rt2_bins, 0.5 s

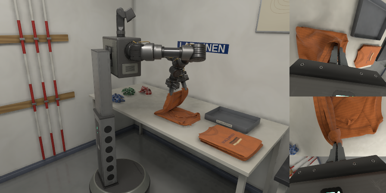R 407 -166 232, 7 30 -95, 28 -92 -27, 3. L 599 -111 232, 21 -30 -93, 19 -92 34, 4. Base. Camera -491 -1457 736, 43 84 -32, 89 -45 1

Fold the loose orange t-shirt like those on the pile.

0 132 139 128 129 129 135 255 130 144 128 128 128 135 254 128 128 119
